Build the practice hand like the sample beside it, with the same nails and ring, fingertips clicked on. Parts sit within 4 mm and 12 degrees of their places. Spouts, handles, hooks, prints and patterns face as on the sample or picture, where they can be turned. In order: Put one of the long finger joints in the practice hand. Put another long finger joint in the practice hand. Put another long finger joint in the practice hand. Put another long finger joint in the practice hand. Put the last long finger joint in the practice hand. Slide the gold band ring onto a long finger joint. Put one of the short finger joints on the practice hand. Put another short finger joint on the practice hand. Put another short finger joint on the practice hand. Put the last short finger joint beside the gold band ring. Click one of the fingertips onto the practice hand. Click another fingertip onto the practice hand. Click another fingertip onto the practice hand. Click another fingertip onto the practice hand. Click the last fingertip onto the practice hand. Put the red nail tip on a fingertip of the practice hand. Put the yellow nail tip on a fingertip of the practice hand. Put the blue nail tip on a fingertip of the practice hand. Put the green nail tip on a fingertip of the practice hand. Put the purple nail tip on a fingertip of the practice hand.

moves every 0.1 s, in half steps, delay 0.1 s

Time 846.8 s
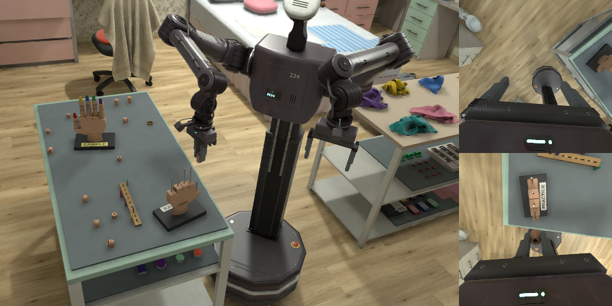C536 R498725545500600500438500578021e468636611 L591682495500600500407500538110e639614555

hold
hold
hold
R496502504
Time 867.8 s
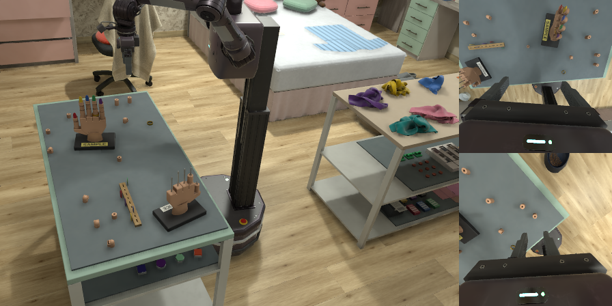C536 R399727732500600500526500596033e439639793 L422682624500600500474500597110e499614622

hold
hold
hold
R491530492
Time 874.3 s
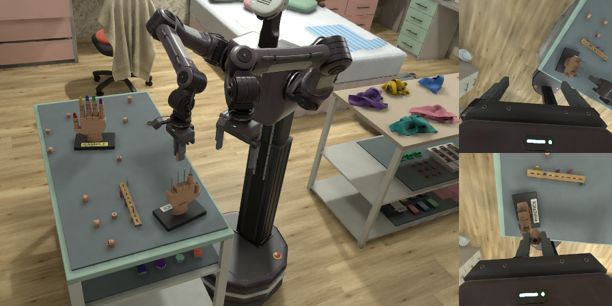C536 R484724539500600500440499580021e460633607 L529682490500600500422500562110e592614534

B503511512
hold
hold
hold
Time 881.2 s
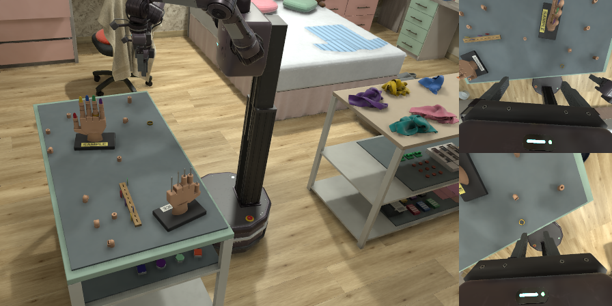C536 R425727702500600500501500600033e446635771 L432682632500600500475500597110e508614629

R484532521500500500505
R464564543
R451584558
R447594566
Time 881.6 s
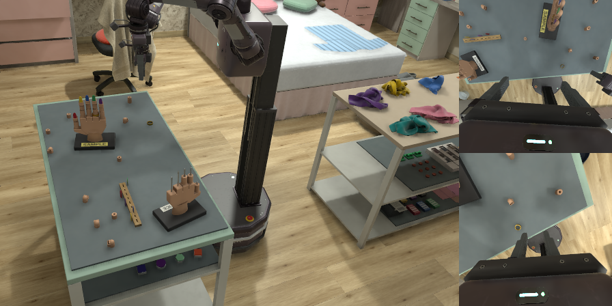C536 R418739710500600500501500600033e443641775 L432682631500600500475500597110e508614629

R447598566
R446596564
R448590561e483570522
R455582554e484580521 L504498501
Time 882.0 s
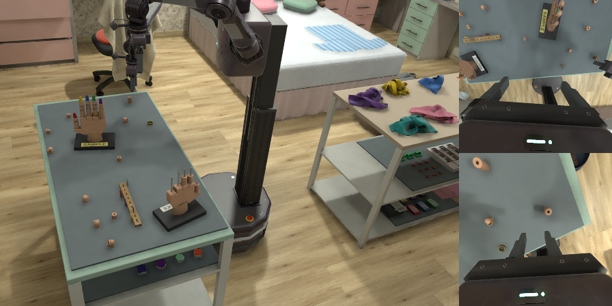C536 R405761724501600500501500600038e439655780 L431682632500600500475500597110e508614629

R469568542
R480548528
R492522512
R500504503
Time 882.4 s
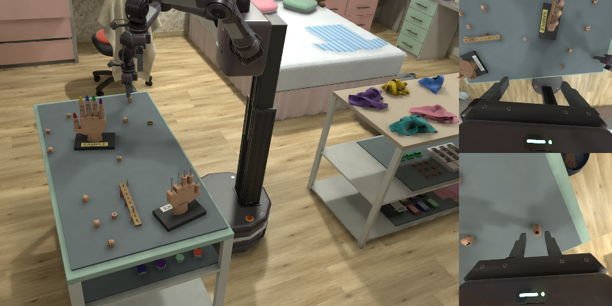C536 R400772730501600500501500600038e438663782 L431682632500600500475500597110e508614629

hold
hold
hold
hold
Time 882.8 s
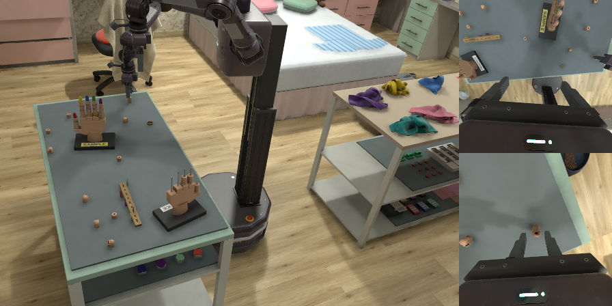C536 R400772730500600500501500600038e438663782 L432682632500600500475500597110e508614629

hold
R500498500
hold
hold
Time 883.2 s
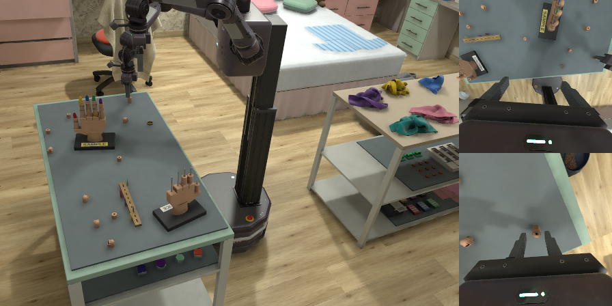C536 R400772730500600500501500600038e438663782 L431682632500600500475500597110e508614629

hold
R504518504
R507534507
R506536505e497536497
R501526501500500500462e497534495
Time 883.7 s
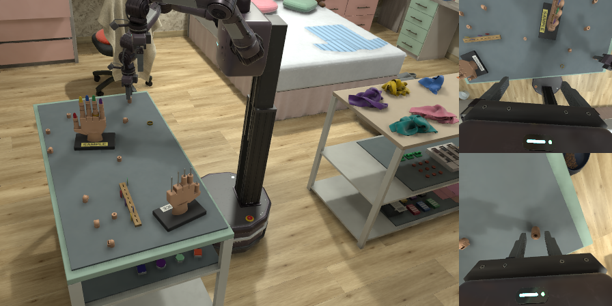C536 R400777731500600500501500600038e437668782 L432682632500600500475500597110e508614629

R501514501
hold
hold
hold
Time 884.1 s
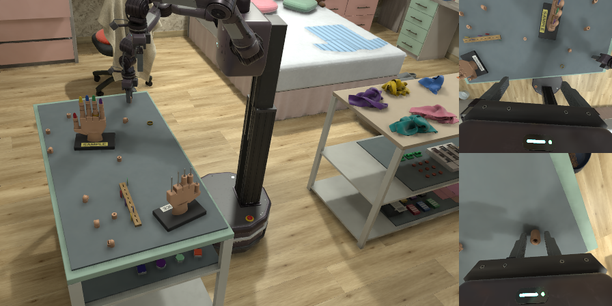C536 R400780730500600500501500600022e437670782 L431682632500600500475500597110e508614629

hold
R501492501
R498458496500502500500
R495418488500504500500
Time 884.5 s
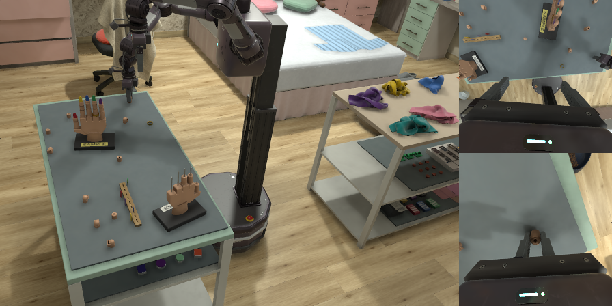C536 R400778730500600500501500600020e437668782 L431682632500600500475500597110e508614629

R492390479500506500500
R487378472500506500500
R484374467500508500500
R484376467500508500500
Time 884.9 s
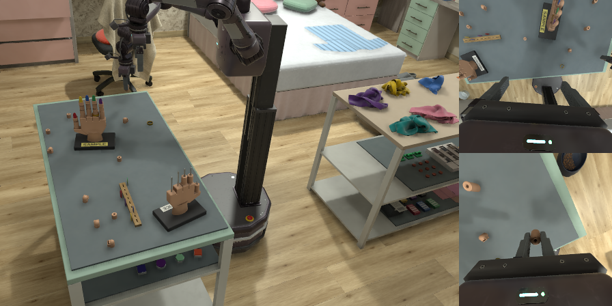C536 R397754725500600500506500600020e439656781 L432682632500600500475500597110e508614629

R485384468500508500500e516434452
R487392472500506500500e520434448
R490414481500506500500e519450455
R495442488e513466461
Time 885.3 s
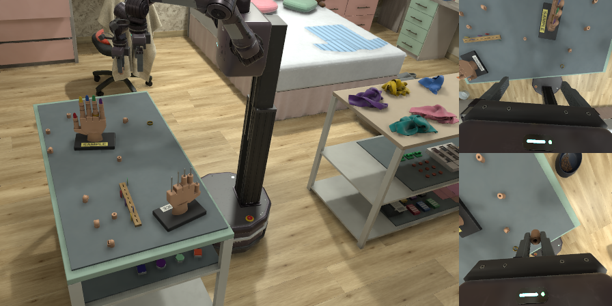C536 R393729718500600499511501599020e443642773 L431682632500600500475500597110e508614629

R497470495e507484474
R500490500
hold
hold
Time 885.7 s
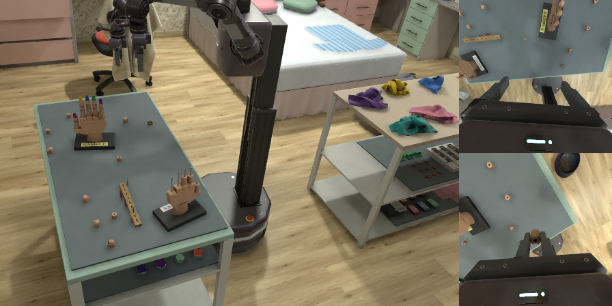C536 R392723717500600500512500599020e444639771 L432682632500600500475500597110e508614629

hold
hold
hold
R504500504
hold
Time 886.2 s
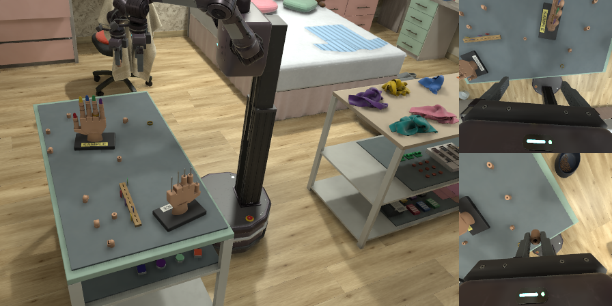C536 R393723717500600500512500599020e444639771 L432682632500600500475500597110e508614629

R503500503
hold
hold
B500502502
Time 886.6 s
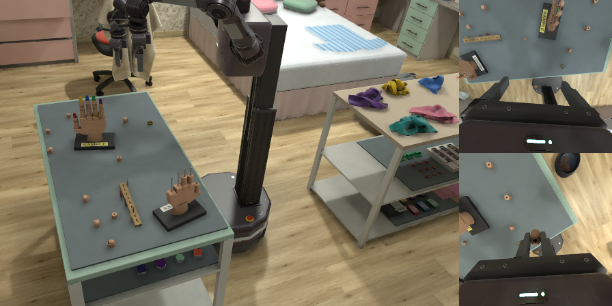C536 R393724717500600500512500599020e444639771 L431682632500600500475500597110e508614629

B502507510
B503515521
B505524532
B506532542
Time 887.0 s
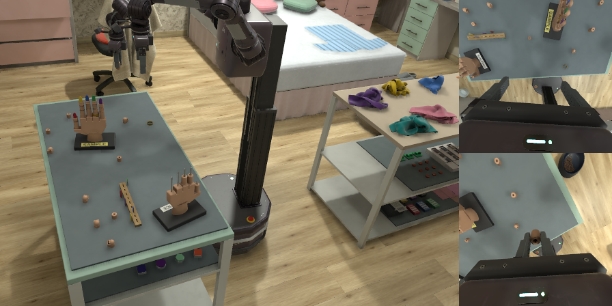C536 R393724704500600499506501600020e442639759 L437682621500600499469501595110e514614621

B507538551
B507544559
B507549565
B508552570
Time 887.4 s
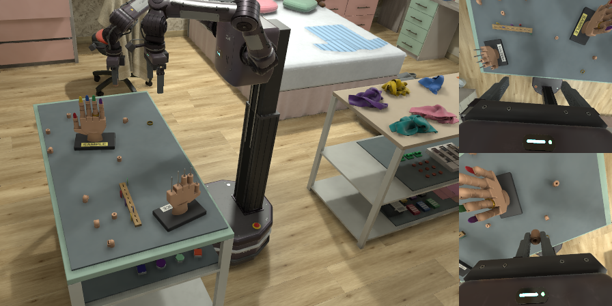C536 R402724656500600500489500599020e440639721 L460682583500600500453500588110e536614598

B508554574
R504498501501500501500 B508556577
B508557577
B508556576
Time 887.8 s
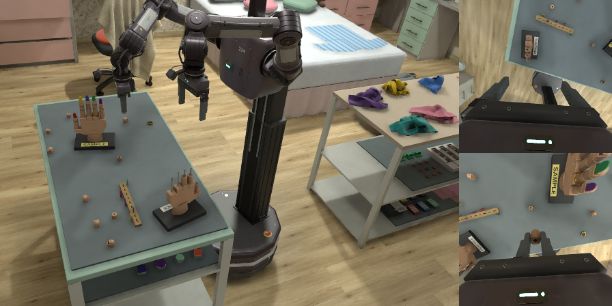C536 R426724600500600500466500594020e447639672 L499682542500600500433500575110e569614575

B508554573
B508551569
B507546563
B507540555
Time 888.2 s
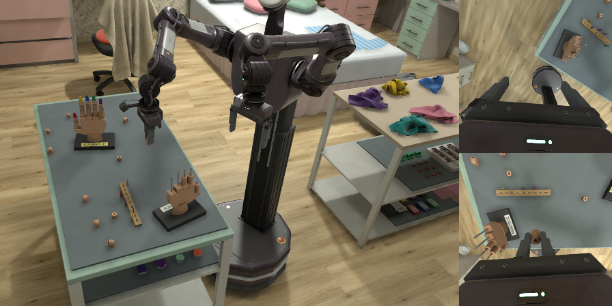C536 R460724555500600501446499584020e464639630 L544682514500600500419500559110e604614561

B506535547
B505528538
B504520528
R498498506499500499500 B503512518
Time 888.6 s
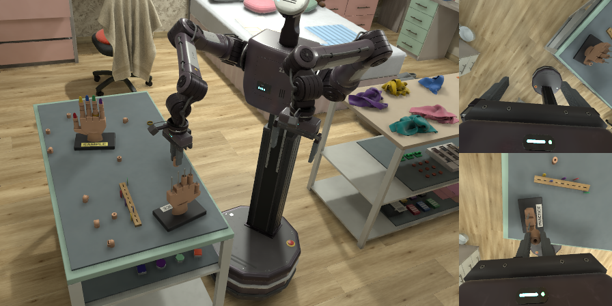C536 R482724533499600500436499577020e477639608 L571682503500600500412500548110e625614557

hold
hold
R498500506
hold
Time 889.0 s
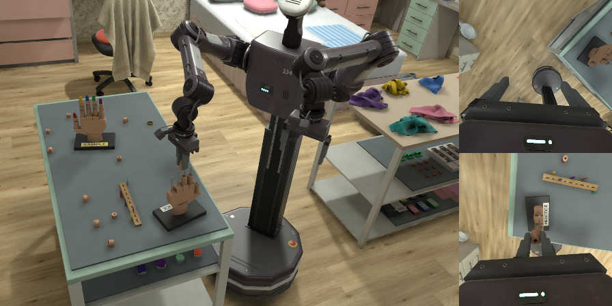C536 R483724532500600500436500577020e478639607 L572682503500600500412500547110e626614557

hold
hold
hold
hold
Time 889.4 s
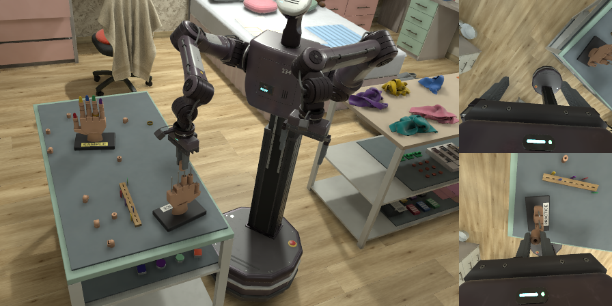C536 R484724531500600500435500576020e479639606 L573682502500600500412500547110e627614556

hold
hold
R486500509500502500500
R477500514500506500500
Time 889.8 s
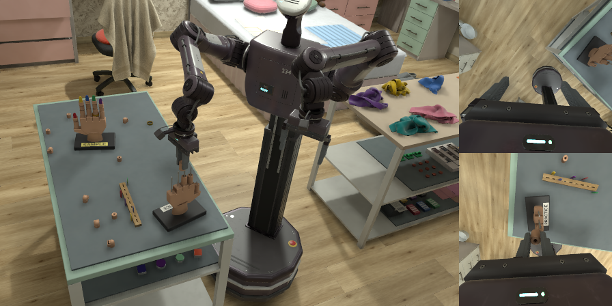C536 R483724532500600500436500577020e478639606 L573682502500600500412500547110e627614556

R482502511
R495506506
R500518503
R502532504
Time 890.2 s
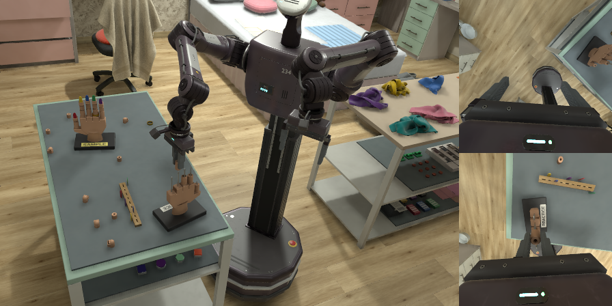C536 R480726533500600500438500578020e477641607 L573682502500600500412500547110e627614556

R500544503
R499554504
R499556504
R499554504
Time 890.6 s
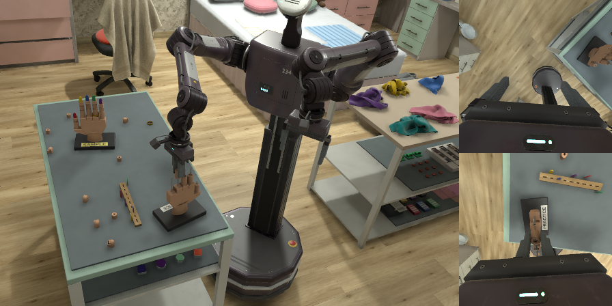C536 R481737533500600500438500578020e475646606 L573682502500600500412500547110e627614556

R499540504
R499524504
R499510504
R499502504
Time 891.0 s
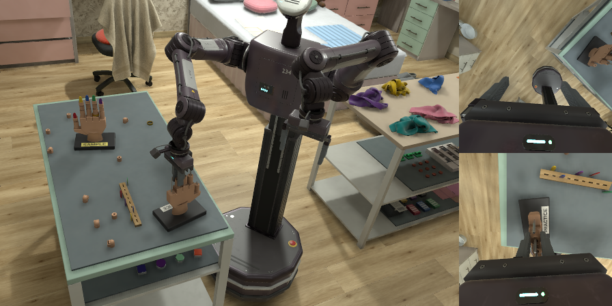C536 R481743533500600500438500578020e474650605 L573682502500600500412500547110e627614556

hold
hold
R499500504500500500513
hold
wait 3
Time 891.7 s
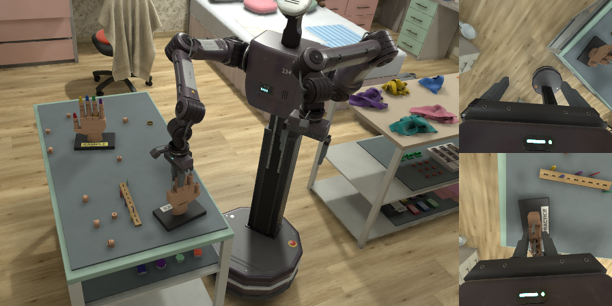C536 R480744533500600500438500578033e474650605 L573682502500600500412500547110e627614556

hold
R503476503
R503438503
R502414504
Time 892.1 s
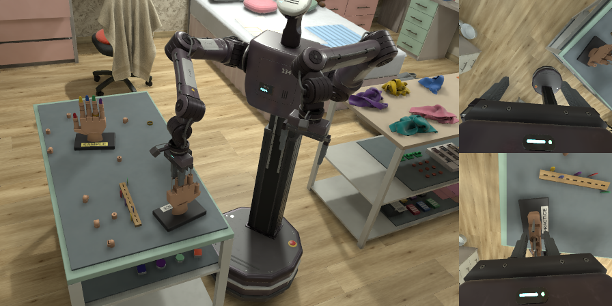C536 R480738533500600500438500578033e475647606 L573682502500600500412500547110e627614556

R502414504
R500424503e524462500
R500438503e525464498
R500458503e520476499
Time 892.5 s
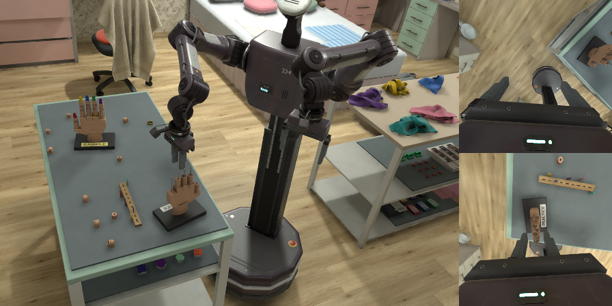C536 R481721533500600500438500578033e478638608 L573682502500600500412500547110e627614556

R500482503
hold
hold
hold
B500498497
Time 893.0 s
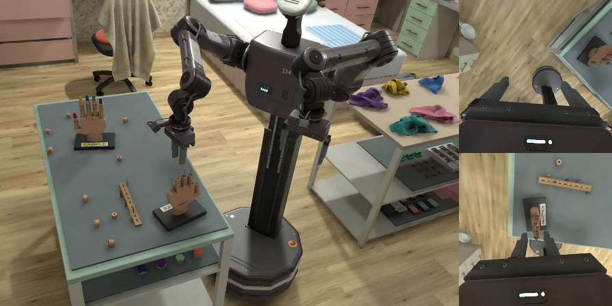C536 R480719533500600500438500578033e479636608 L573682502500600500412500547110e627614556

B500491489
B500481476
B499471464
B499462453
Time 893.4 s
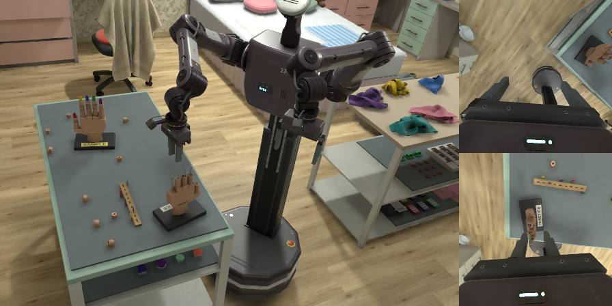C536 R472718540499600500441499581033e470636619 L562682504499600500414499551110e614614557

B499454443
B498448436
B497445431
B496443427
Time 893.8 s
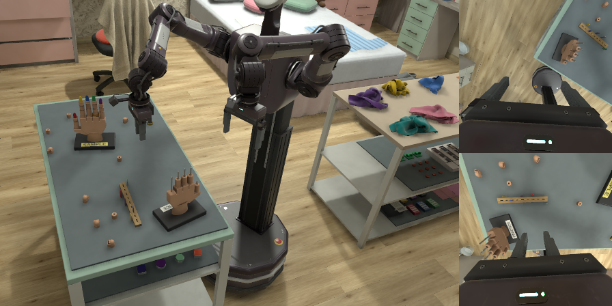C536 R434719574500600500457500590033e447636653 L516682523500600500425500566110e577614565

B496442426
B496442427
B497444430
B498448434
